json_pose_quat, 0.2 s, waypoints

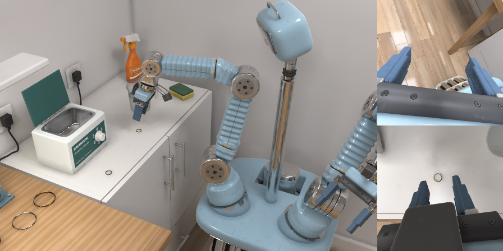R 103 -501 74, 4 -29 -96, -99 -15 0, 42. L 351 254 115, 61 -42 -68, -48 -87 11, 94. Camera 1245 274 921, -75 -37 -55, -45 89 0
{"right": {"position": [0.103, -0.501, 0.074], "rotation": [0.097, 0.749, -0.646, 0.111], "gripper": 0.042}, "left": {"position": [0.351, 0.254, 0.115], "rotation": [0.148, 0.891, -0.209, 0.375], "gripper": 0.094}}

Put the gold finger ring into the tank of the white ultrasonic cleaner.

{"right": {"position": [0.105, -0.502, 0.067]}}
